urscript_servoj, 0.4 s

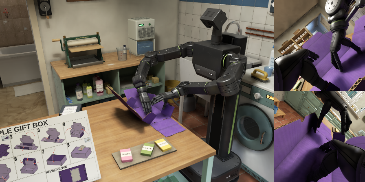R joints 80 29 -95 75 112 -49 -49, 566 -43 14, 1 2 -100, 13 99 2, 81, tips 13 -5 104, 18 89 104, 3 90 105, -10 90 103, -24 88 86. L joints 86 36 -112 120 0 -70 104, 546 50 78, 53 -11 -84, -82 17 -54, 81, tips 13 8 103, 17 -88 104, 4 -90 105, -11 -90 102, -24 -88 86. Torso joints 665. Base. Camera 1286 1137 765, -44 -80 -41, -87 49 -3
servoj([1.3932, 0.4984, -1.6626, 1.3014, 1.9481, -0.8486, -0.8471]) # right
rq_move(0) # right
set_thumb([0.013, -0.005, 0.104]) # right
set_index([0.018, 0.089, 0.104]) # right
set_middle([0.003, 0.090, 0.105]) # right
set_ring([-0.010, 0.090, 0.103]) # right
set_little([-0.024, 0.088, 0.086]) # right
servoj([1.5088, 0.6310, -1.9594, 2.0912, -0.0046, -1.2175, 1.8170]) # left
rq_move(0) # left
set_thumb([0.013, 0.008, 0.103]) # left
set_index([0.017, -0.088, 0.104]) # left
set_middle([0.004, -0.090, 0.105]) # left
set_ring([-0.011, -0.090, 0.102]) # left
set_little([-0.024, -0.088, 0.086]) # left
set_torso([0.665])
set_base([0.000, 0.000, 0.0000])

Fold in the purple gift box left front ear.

servoj([1.3804, 0.4843, -1.6679, 1.2781, 1.9401, -0.8558, -0.8502]) # right
set_thumb([0.014, -0.007, 0.104]) # right
set_middle([0.002, 0.092, 0.106]) # right
set_ring([-0.010, 0.091, 0.102]) # right
servoj([1.7497, 0.7725, -1.9779, 2.0847, 0.3447, -0.8934, 1.5889]) # left
set_thumb([0.013, 0.009, 0.104]) # left
set_index([0.017, -0.090, 0.104]) # left
set_base([0.000, 0.000, -0.0001])
